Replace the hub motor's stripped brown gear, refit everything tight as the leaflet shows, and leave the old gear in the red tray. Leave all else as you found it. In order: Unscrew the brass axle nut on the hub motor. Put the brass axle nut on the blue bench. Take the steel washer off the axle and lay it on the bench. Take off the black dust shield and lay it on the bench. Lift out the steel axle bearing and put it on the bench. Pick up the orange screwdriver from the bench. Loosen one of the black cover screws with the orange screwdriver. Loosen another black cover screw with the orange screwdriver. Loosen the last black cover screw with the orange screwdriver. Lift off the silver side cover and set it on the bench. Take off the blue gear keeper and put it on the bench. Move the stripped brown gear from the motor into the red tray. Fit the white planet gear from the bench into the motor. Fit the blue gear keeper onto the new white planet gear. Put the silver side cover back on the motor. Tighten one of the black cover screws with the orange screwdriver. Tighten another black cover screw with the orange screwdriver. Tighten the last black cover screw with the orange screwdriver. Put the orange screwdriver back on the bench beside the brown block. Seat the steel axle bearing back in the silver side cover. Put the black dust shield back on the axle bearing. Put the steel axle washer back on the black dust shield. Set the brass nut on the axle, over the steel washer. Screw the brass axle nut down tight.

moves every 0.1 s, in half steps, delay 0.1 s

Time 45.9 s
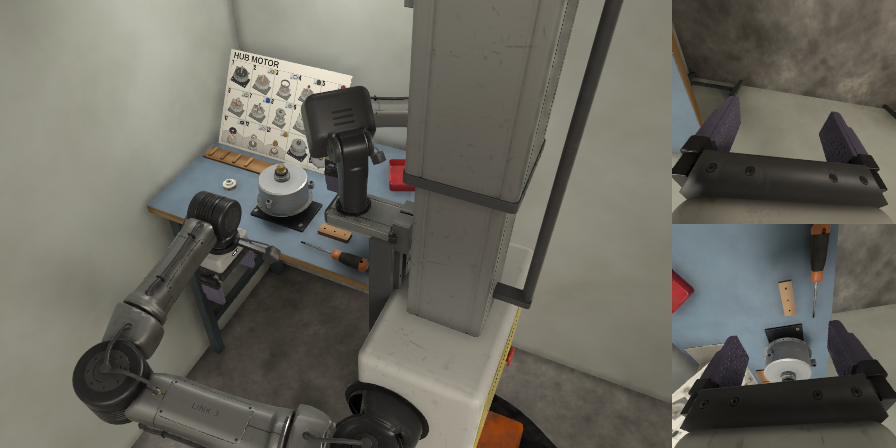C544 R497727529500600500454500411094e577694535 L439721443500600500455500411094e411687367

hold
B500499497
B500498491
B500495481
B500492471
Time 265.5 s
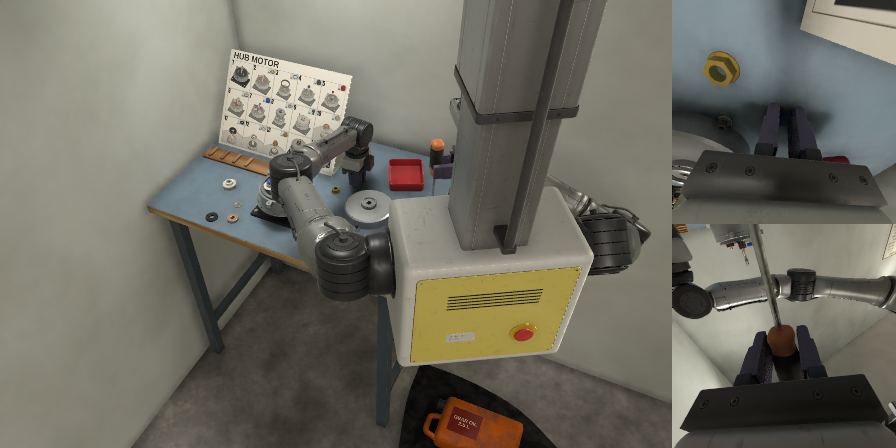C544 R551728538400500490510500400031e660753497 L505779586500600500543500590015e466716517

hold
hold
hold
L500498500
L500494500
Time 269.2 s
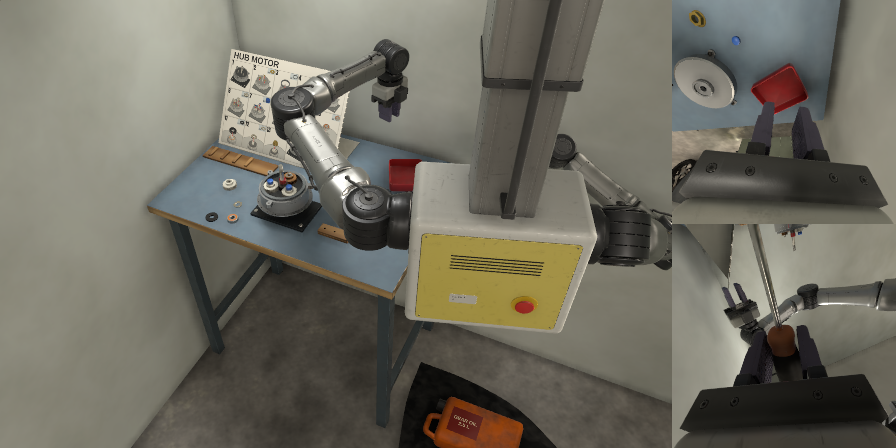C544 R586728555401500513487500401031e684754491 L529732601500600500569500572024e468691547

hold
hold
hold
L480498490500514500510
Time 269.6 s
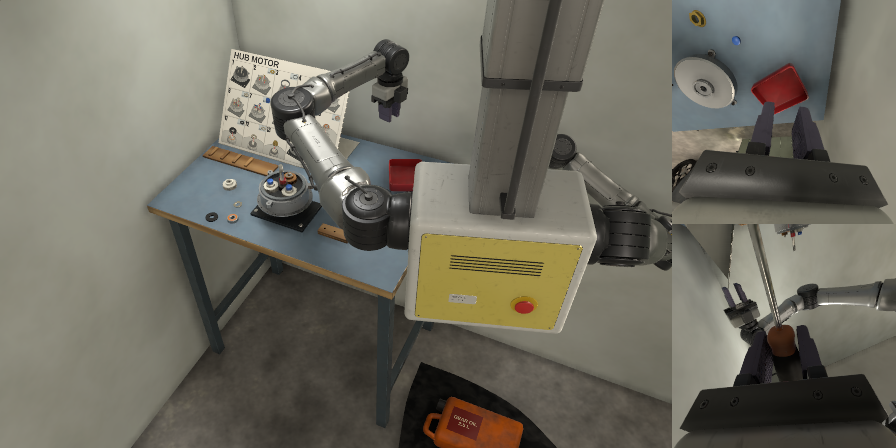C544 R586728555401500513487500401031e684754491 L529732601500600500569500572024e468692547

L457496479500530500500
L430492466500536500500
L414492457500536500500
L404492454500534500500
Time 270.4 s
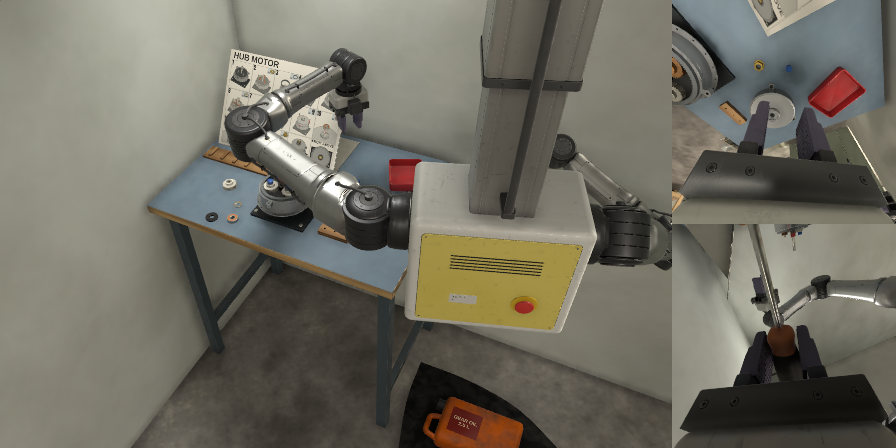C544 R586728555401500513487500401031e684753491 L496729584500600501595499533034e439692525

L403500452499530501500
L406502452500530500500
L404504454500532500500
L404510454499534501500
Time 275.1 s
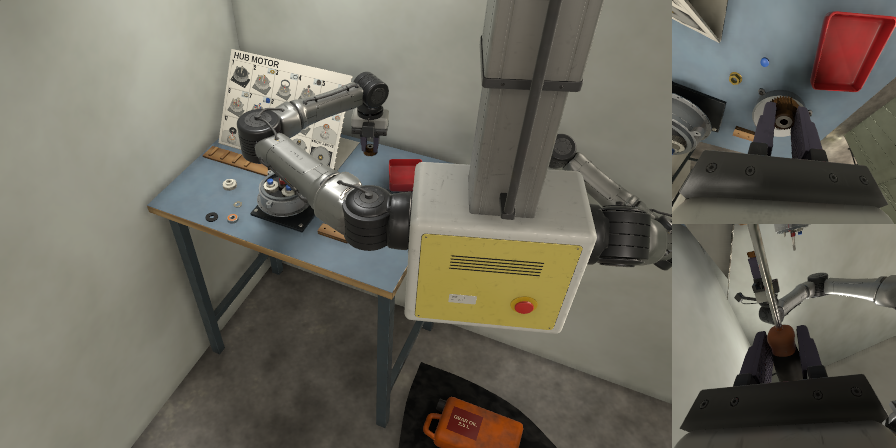C544 R586728555401500513487500401031e684754491 L520746583500600500599500483022e454699539

L595550527e582522550
L588556526e576520542
L566558520
L539556511
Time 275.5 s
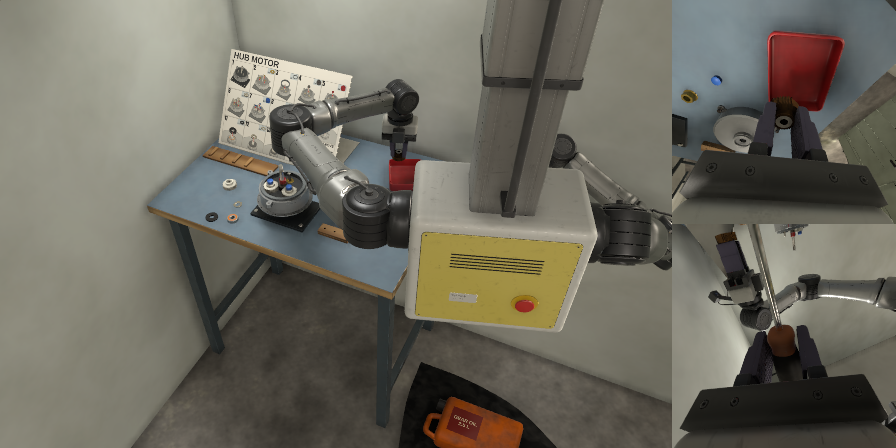C544 R586728555401500513487500401031e684754491 L539757588500600500598500483022e470704548

L517536505
L504522501
hold
hold
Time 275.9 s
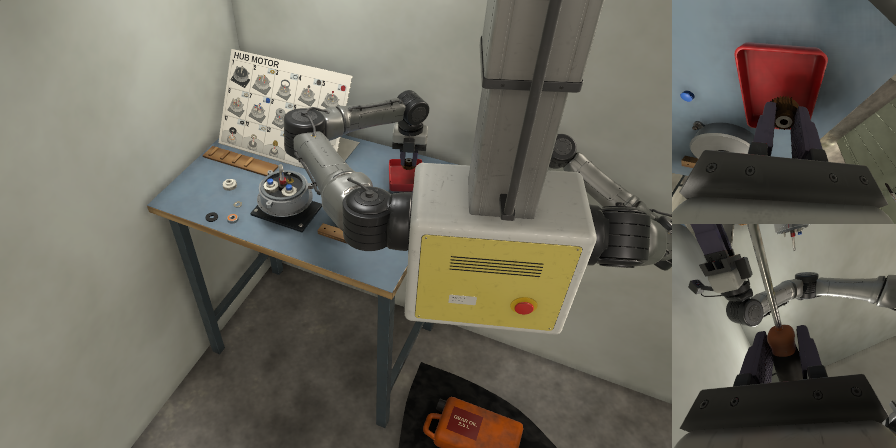C544 R586728555401500513487500401031e684754491 L543764589500600500599500483022e473707549

hold
L494508503
L489520506
L490534505
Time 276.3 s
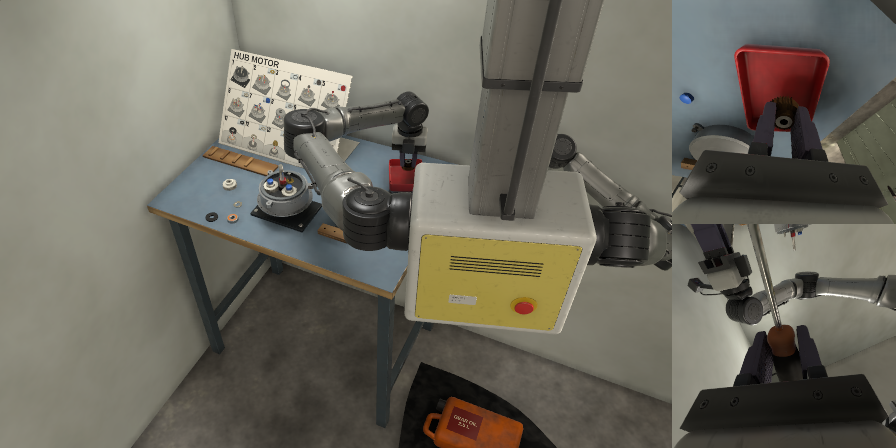C544 R586728555401500513487500401031e684754491 L542766590500600500599500483022e472708548

L496542502
L500540500
L501530499
L500518500
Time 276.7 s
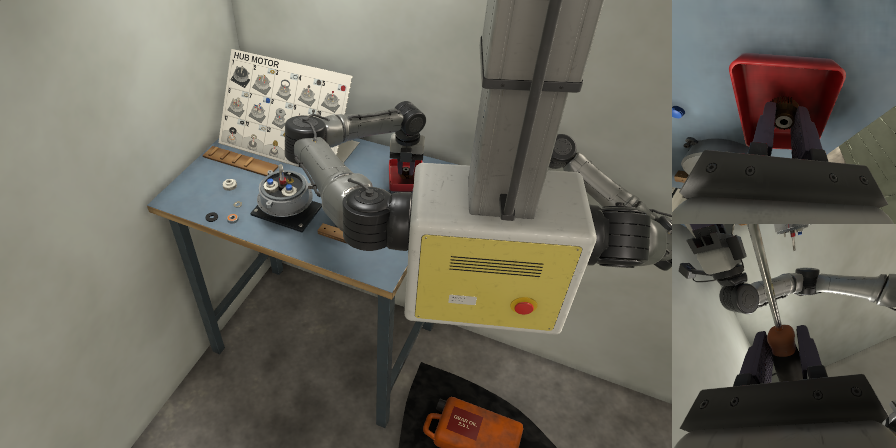C544 R586728555401500513487500401031e684754491 L542774590500600500599500483022e473712548

L500512500
hold
hold
hold
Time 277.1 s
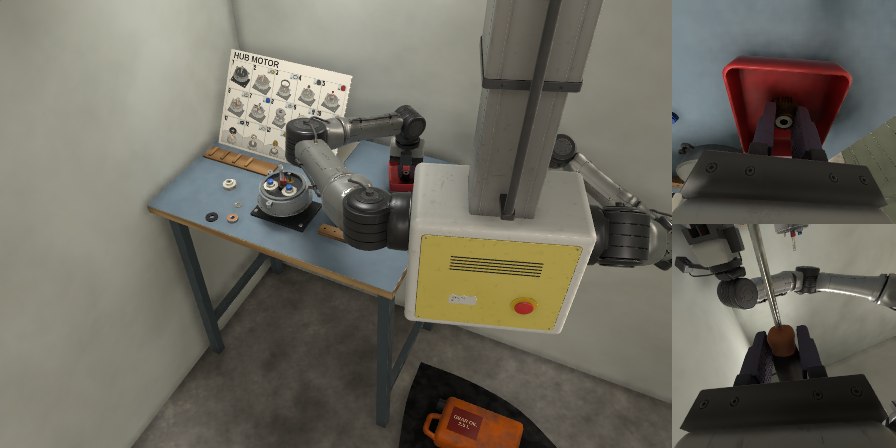C544 R586728555401500513487500401031e684754491 L542776590500600500599500483022e473713548

L499500501500500500510
hold
hold
hold
hold
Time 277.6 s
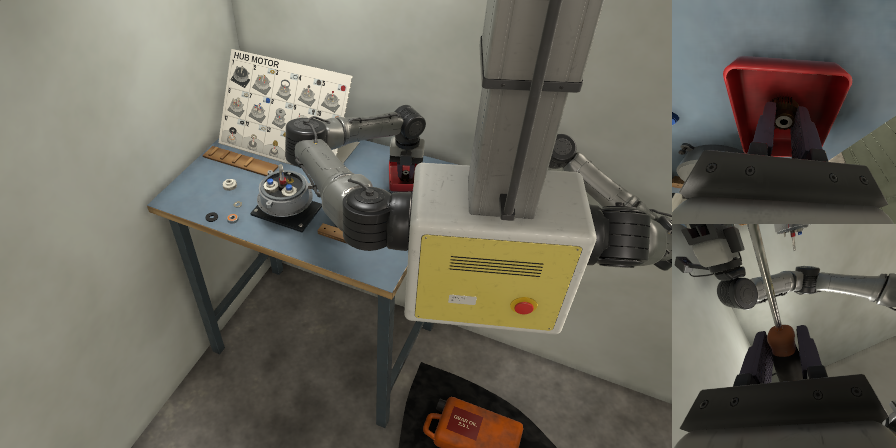C544 R586728555401500513487500401031e684754491 L541776590500600500598500483029e473713548

hold
L500496500
L500492500
L500484500
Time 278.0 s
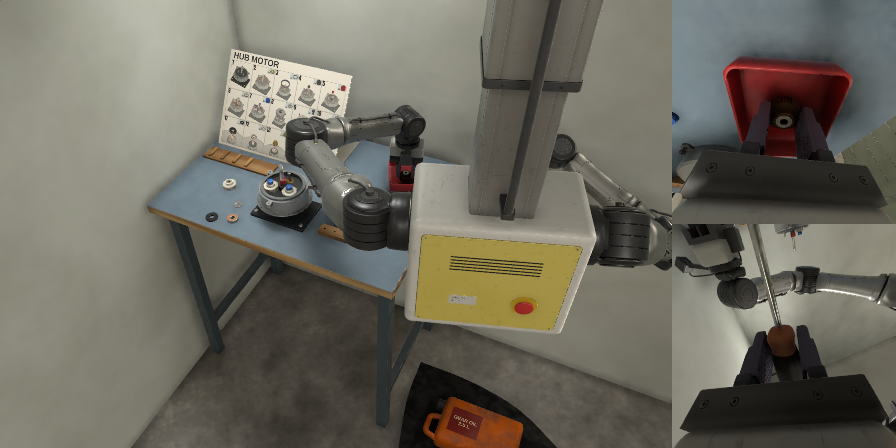C544 R586728555401500513487500401031e684754491 L541775590500600500599500483032e473713548

L500478500
L492464500500494500508
L473448500500486500500
L446444500500480500500e452464481
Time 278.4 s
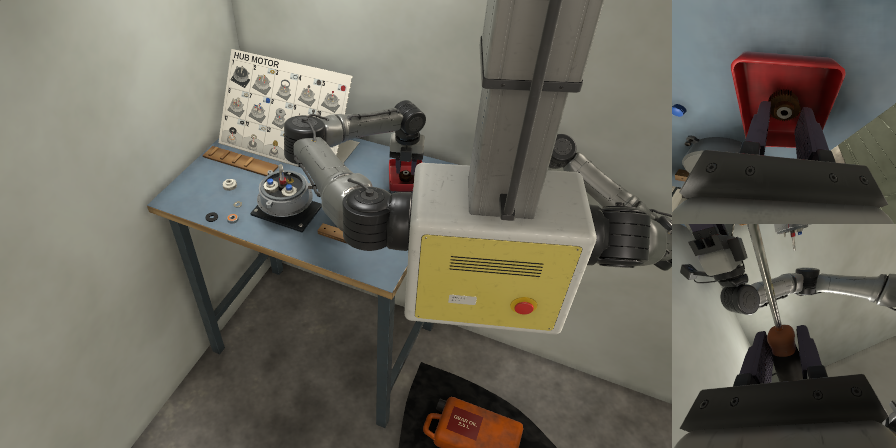C544 R586728555401500513487500401031e684754491 L539767590500600500599500487032e470709547

L418450498500476500500
L399462498499476501500
L395472496499476501500
L395480496500478500500
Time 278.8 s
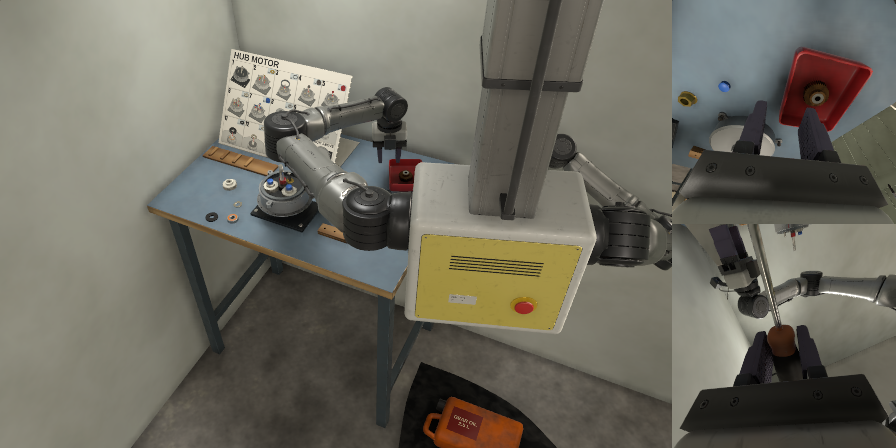C544 R586728555401500513487500401031e684754491 L520759589500600500600500504040e456704540

L394484498500480500500
L392488499500480500500e439488448
L394490498500480500500e447484452
L391492498500480500500
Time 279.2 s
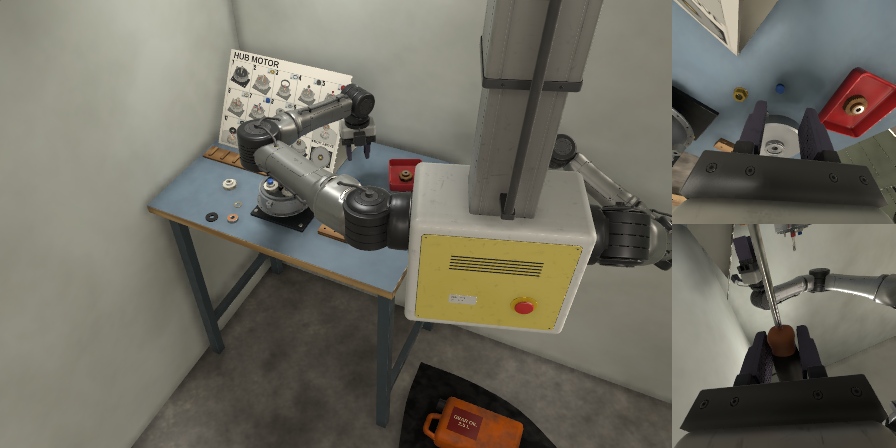C544 R586728555401500513487500401031e684753491 L500756589500600500598500518040e443701529

L391498498497482500500
L391494498500482500500
L392500497500480500500
L391502498500480500500
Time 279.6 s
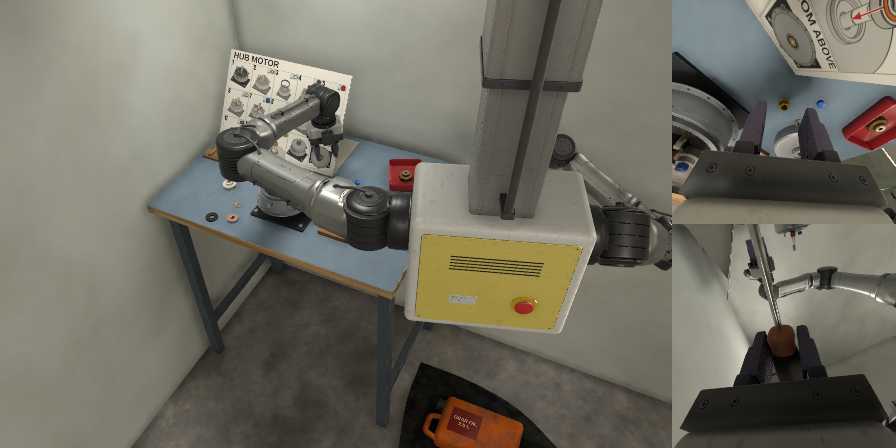C544 R586728555401500513487500401031e684754491 L478755589500600500595500531040e433701519

L391504498500482500500
L394506498501482501500
L392508497500480503500e480494468
L392510497499480501500
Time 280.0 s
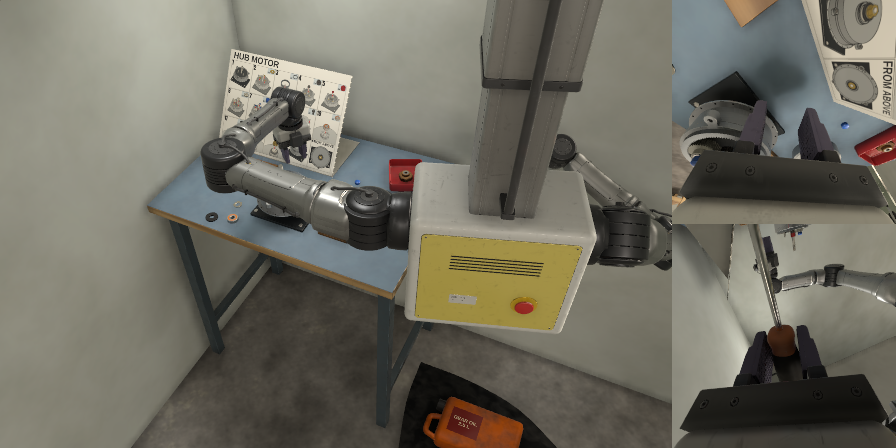C544 R586728555401500513487500401031e684754491 L455756589500600500590500544040e428701511

L392512499500480500500
L391518498500480500500
L394518498500478500500
L397524498501478501500
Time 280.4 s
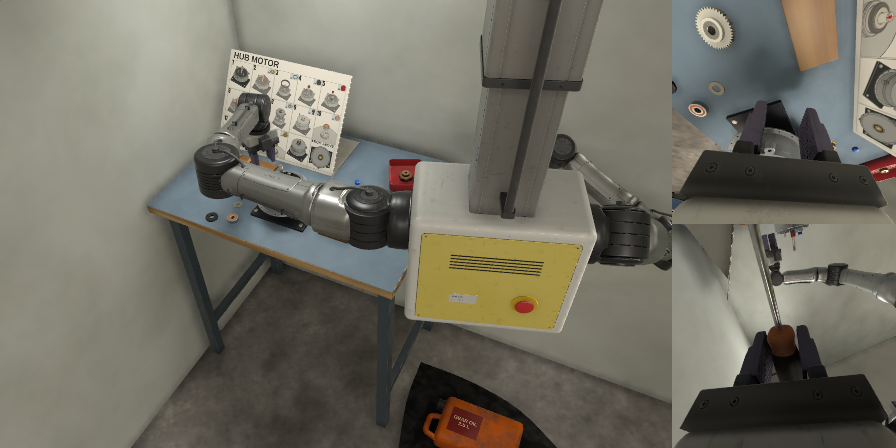C544 R586728555401500513487500401031e684754491 L429760588501600499581500558040e426702508

L398532499501476501500
L415540498501476501500
L441544500500478500500
L467538500499484501500
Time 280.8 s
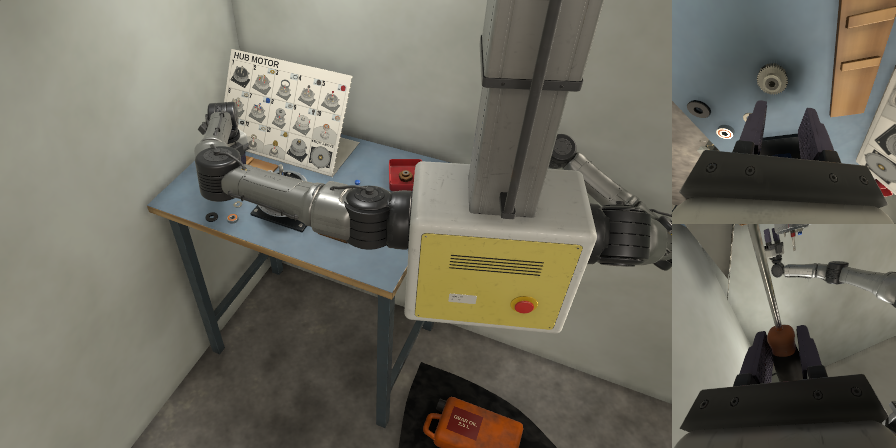C544 R586728555401500513487500401031e684754491 L412766588501600500571500570040e428705510

L489526501
L499512501501498501500
hold
hold
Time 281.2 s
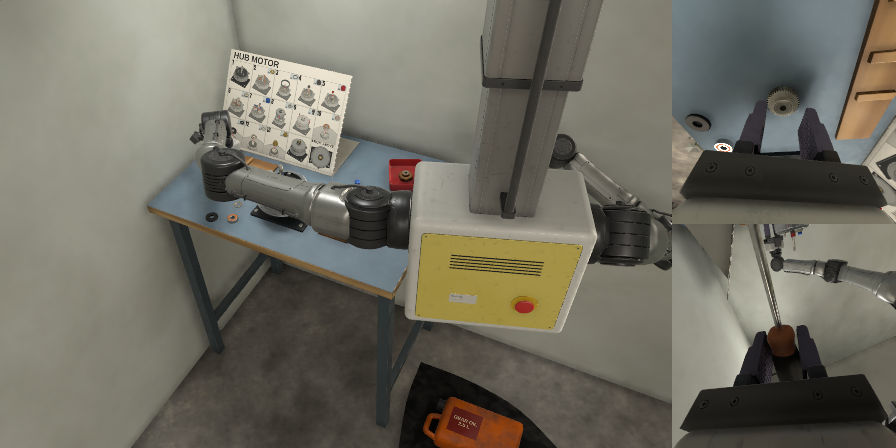C544 R586728555401500513487500401031e684754491 L410771588500600500568500574040e428707510

hold
L501518499
L501532499e504504504
L501532499
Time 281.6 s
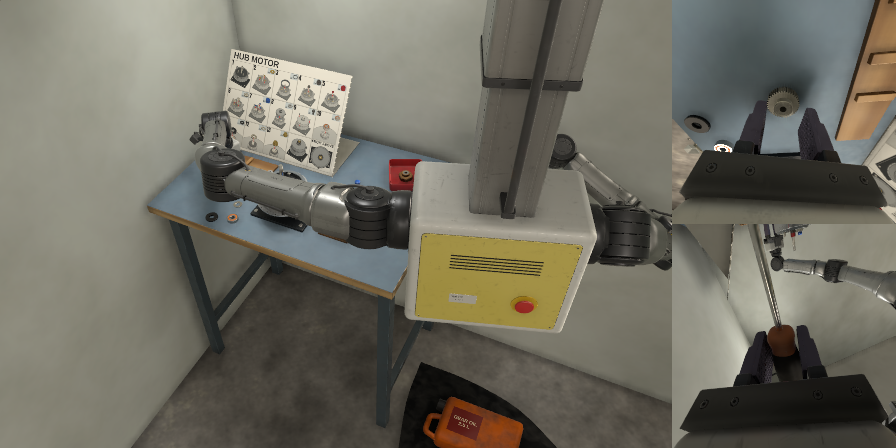C544 R586728555401500513487500401031e684754491 L410773588500600500568500574040e429707511

L499516501
L497508500
hold
L500500500
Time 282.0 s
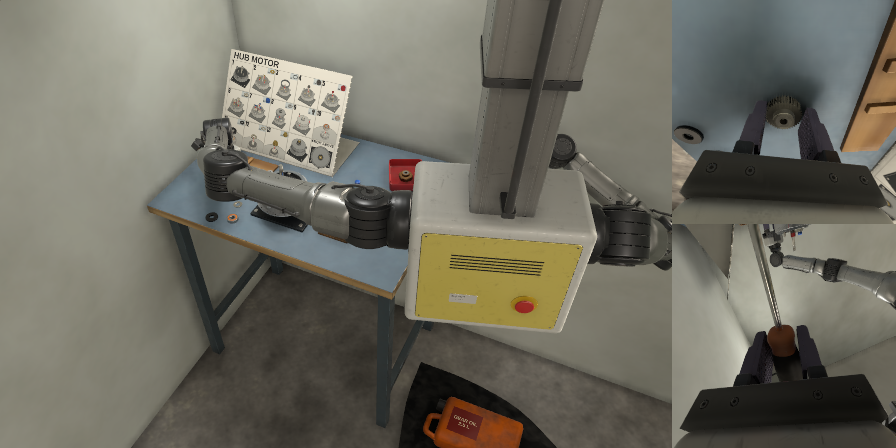C544 R586728555401500513487500401031e684754491 L409777588500600500568500574040e429708512

hold
L501500501500500500460
hold
L500500500
hold
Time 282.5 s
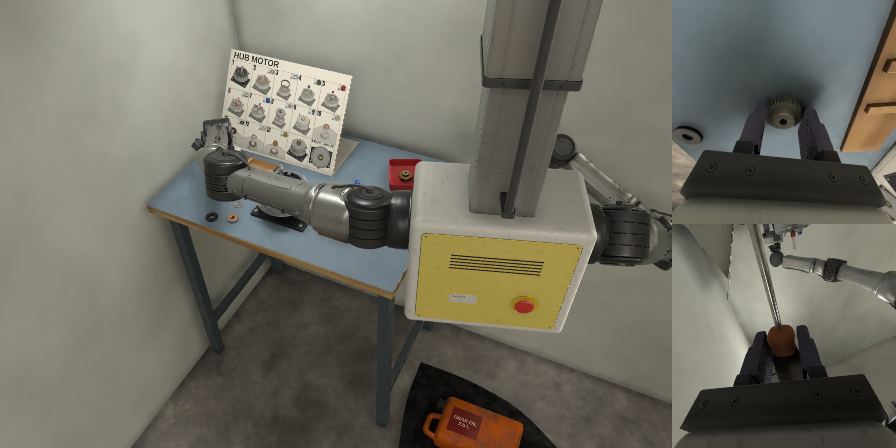C544 R586728555401500513487500401031e684754491 L410777588500600500568500574037e429708512

hold
hold
hold
hold
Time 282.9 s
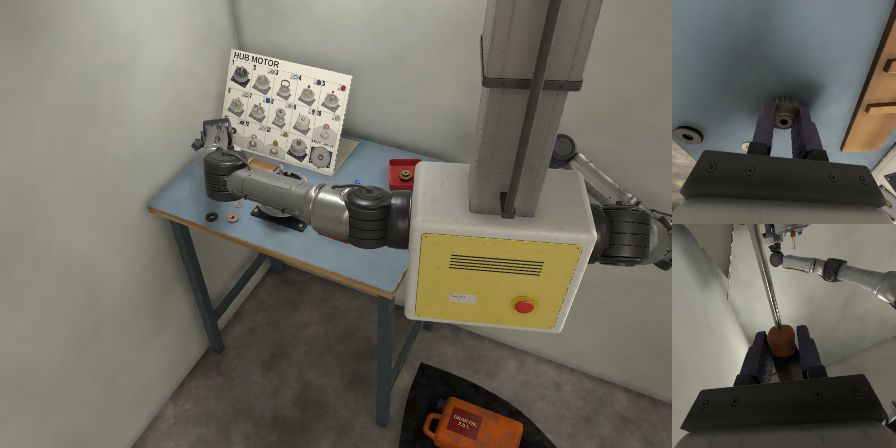C544 R586728555401500513487500401031e684754491 L410777588500600500568500574023e429708512

hold
L500496500
L500492500
L500486500
L501478499500502500500
L508458497500510500500
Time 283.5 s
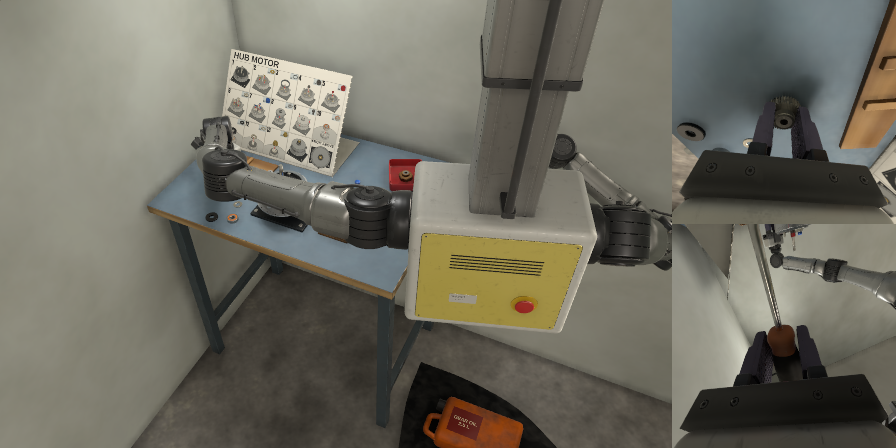C544 R586728555401500513487500401031e684754491 L410774588500600500568500573023e429707511

L518436492500522500500
L538422485500530500500
L554418476499536499500
L568420470499538499500
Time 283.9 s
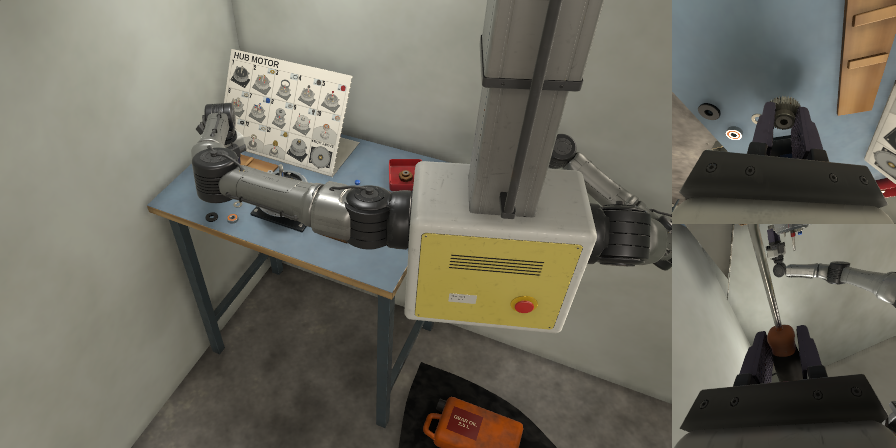C544 R586728555401500513487500401031e684754491 L417759585500600500581500558023e424702504

L573426467499538499500
L579432467499538499500
L583436465499540499500
L585438463499542499500
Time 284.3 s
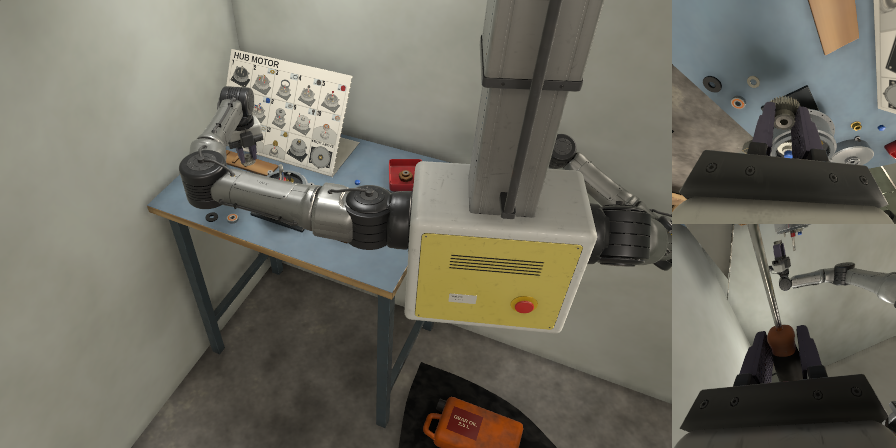C544 R586728555401500513487500401031e684754491 L435742576500600500595500530023e421698496

L586442462499542499500
L589450462499544499500
L589458462499546499500
L574476470499546499500
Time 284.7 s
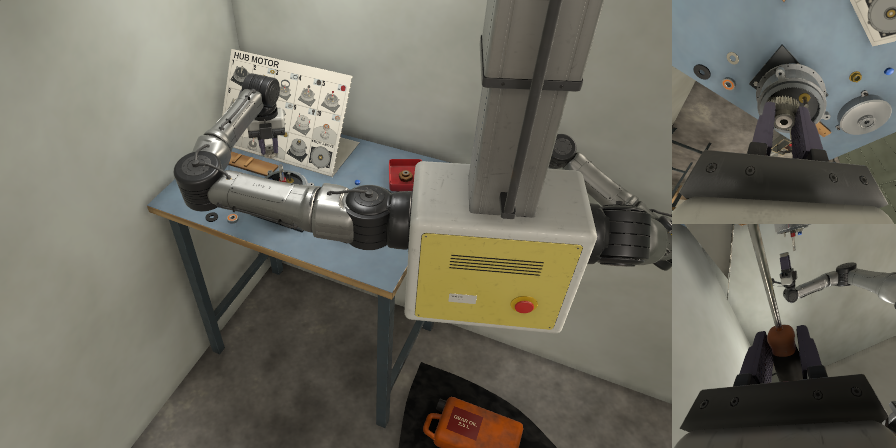C544 R586728555401500513487500401031e684754491 L451733569500600500600500502023e420697494

L551498479499540499500
L529524489499526499500
L513542495
L501548499
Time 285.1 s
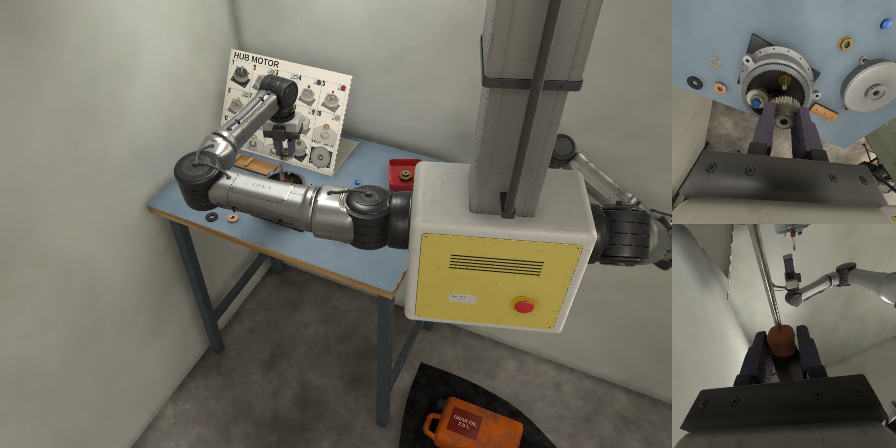C544 R586728555401500513487500401031e684754491 L458736566500600500598500483023e420698494

L500546500
L499538501
L500530500
L500520500
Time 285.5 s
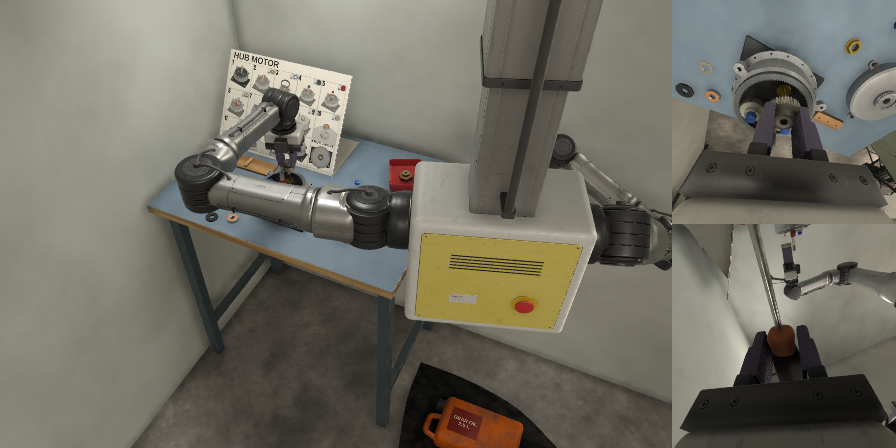C544 R586728555401500513487500401031e684753491 L458745566500600499599500483023e420699494

L500512500
L500506500
hold
hold
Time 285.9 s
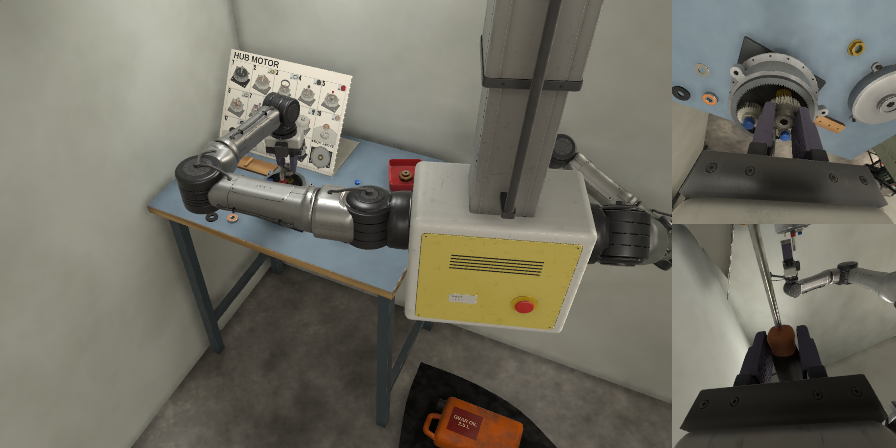C544 R586728555401500513487500401031e684754491 L458747566500600500599500483023e420699494

hold
L500508500
L500516500
L500516500
L500510500
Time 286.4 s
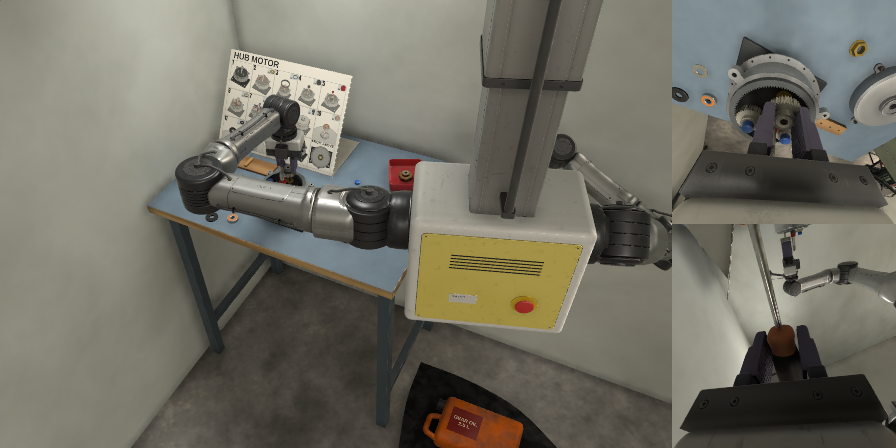C544 R586728555401500513487500401031e684754491 L458749566500600499599500483023e420700494

hold
hold
hold
L500510500
L500520500
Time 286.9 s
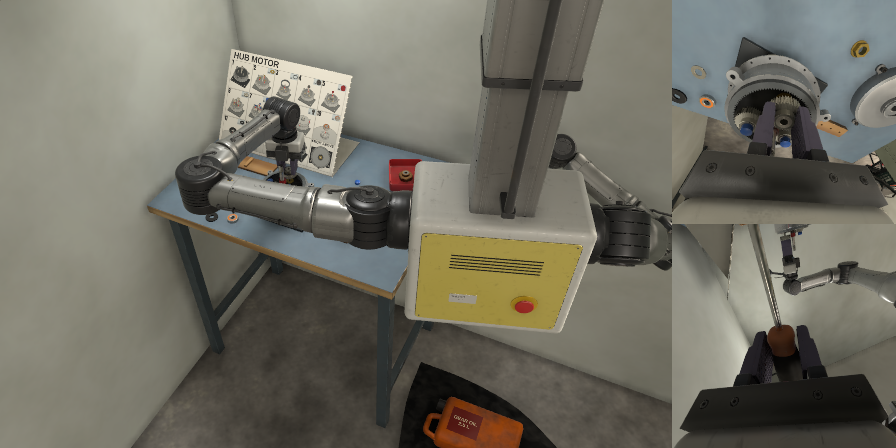C544 R586728555401500513487500401031e684754491 L458750566500600500599500483023e420700494

L500524500
L500520500
L500514500
L500508500
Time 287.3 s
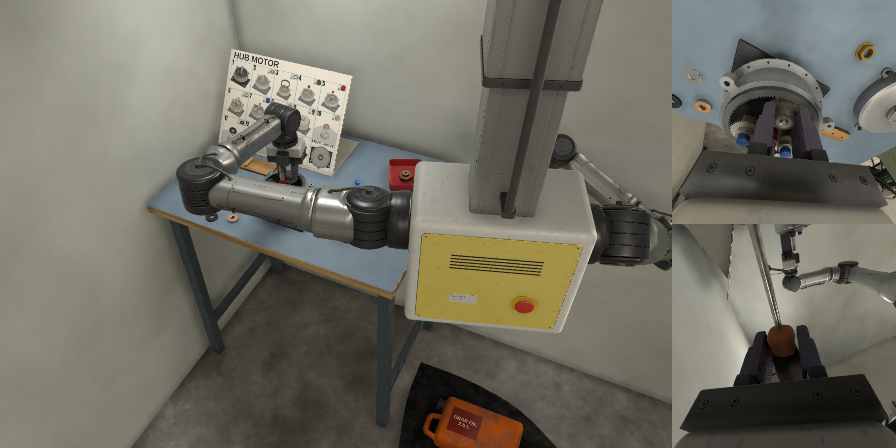C544 R586728555401500513487500401031e684754491 L458754566500600499599500483023e420700494

hold
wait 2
L499500501500500500510
L499500501500500500509
L500500500
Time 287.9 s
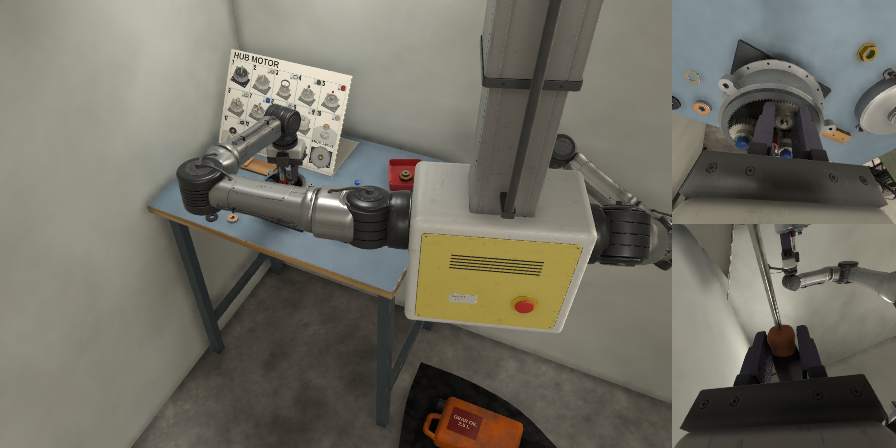C544 R586728555401500513487500401031e684754491 L458755566500600499599500483025e420701494

hold
hold
hold
L500496500
L500490500
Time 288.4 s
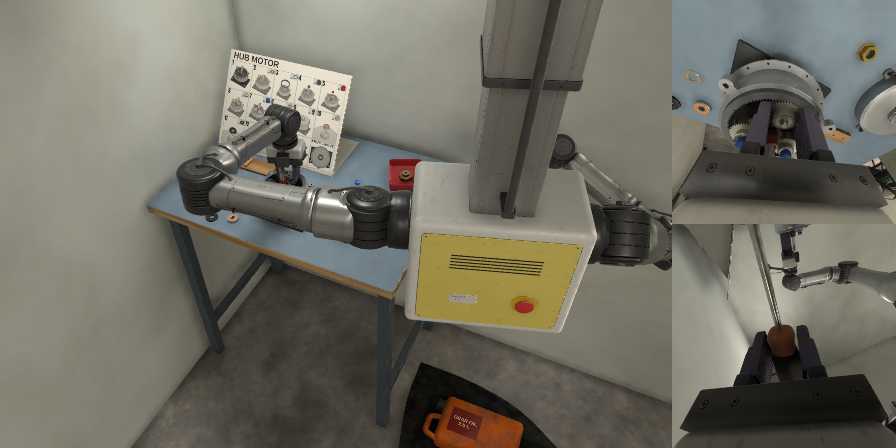C544 R586728555401500513487500401031e684754491 L458755566500600499599500483032e420700494

L500482500
L500472500
L500460500
L500450500
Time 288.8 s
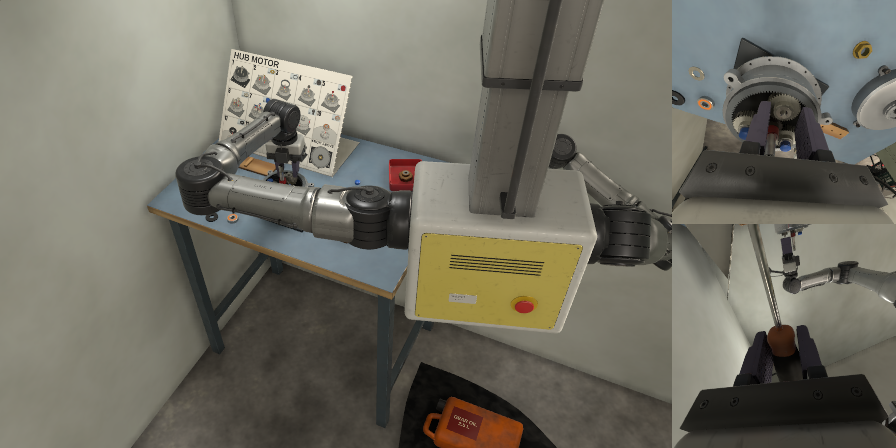C544 R586728555401500513487500401031e684754491 L458749566500600500599500483032e420700494

L500446500
L500442500
L512454505500502500495
L530474514500504500500
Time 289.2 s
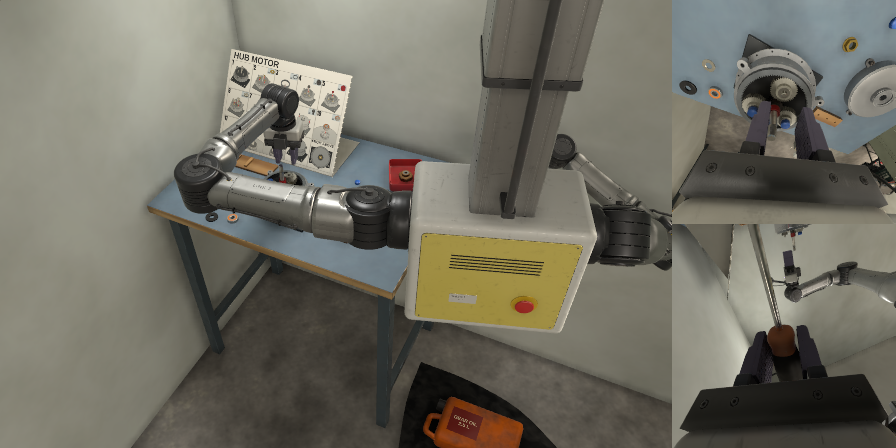C544 R586728555401500513487500401031e684754491 L459738566500600500598500483032e420698494

L554500524500504500500
L574518532500504500500
L585534537500504500500
L587544538500504500500e537510572
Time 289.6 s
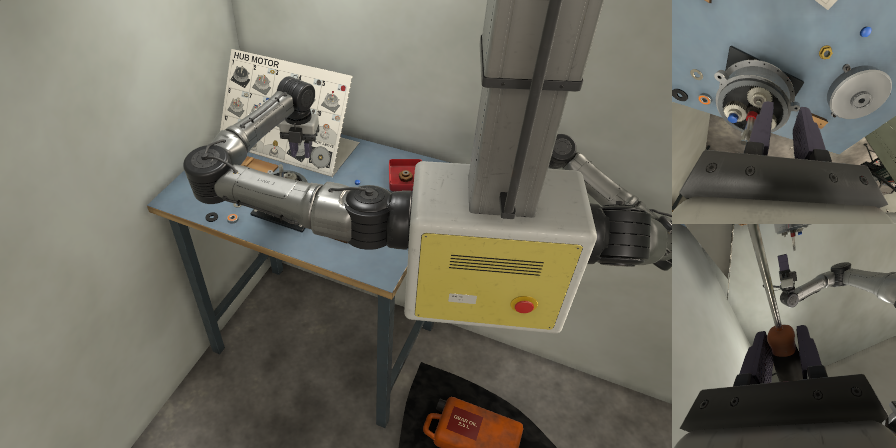C544 R586728555401500513487500401031e684754491 L472740572500600500598500480027e425700506

L584548536500504500500
L581550536501504499500
L580558534501504499500
L578562533500504500500
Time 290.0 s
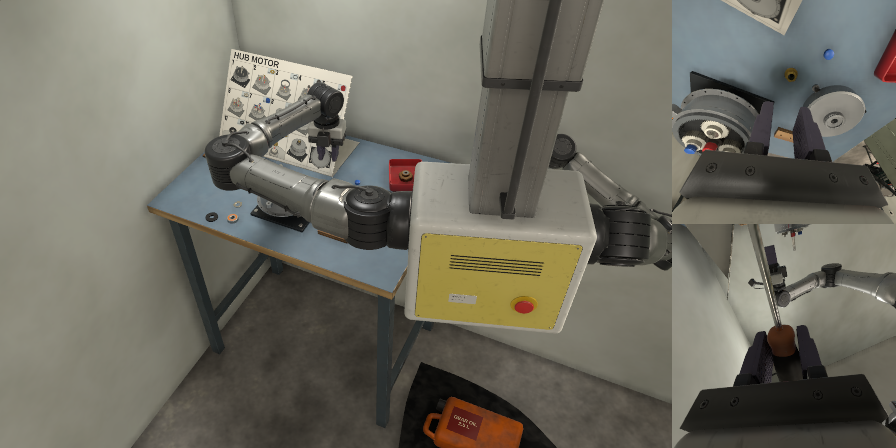C544 R586728555401500513487500401031e684754491 L490751580500600500597500477027e434704520

L572566531500504500500
L564572528500504500500
L549574520500504500500
L532566513
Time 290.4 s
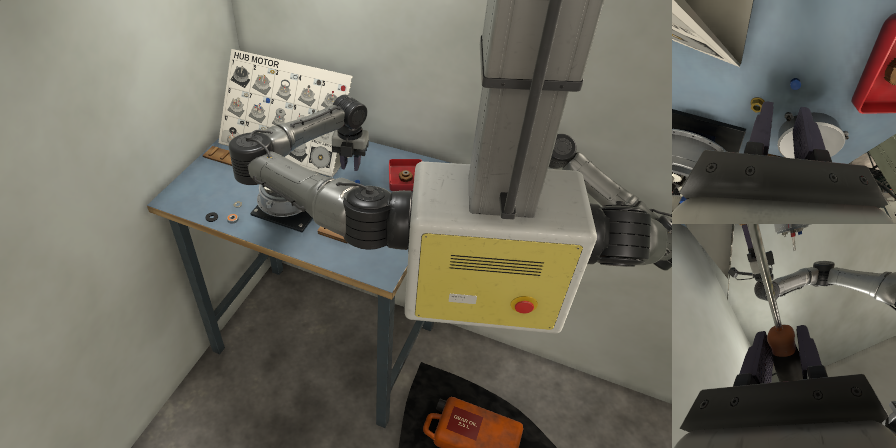C544 R586728555401500513487500401031e684754491 L503766585500600499597500474027e445711530

L516548506503502500500
L504528501
L499512501
hold
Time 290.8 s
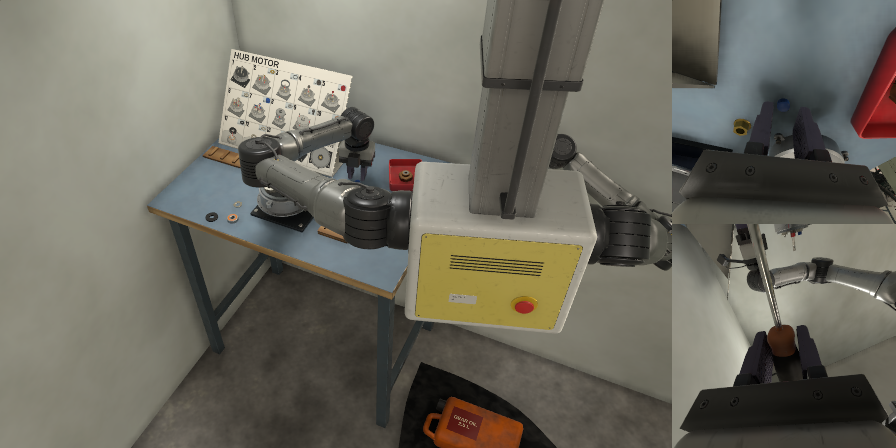C544 R586728555401500513487500401031e684754491 L505773586500600500596500473027e447714531

L500502500
hold
hold
L500512500
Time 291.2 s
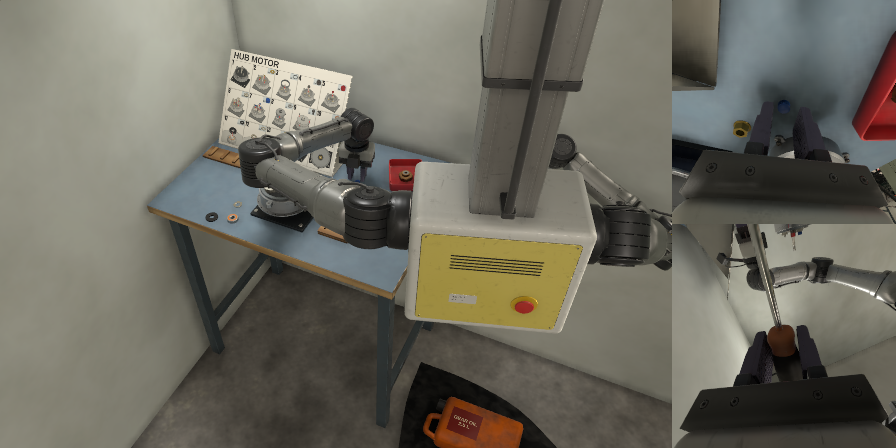C544 R586728555401500513487500401031e684754491 L505774586500600500596500473027e447714531

L500524500
L500528500e503506500
L500522500e503500503
L500514500
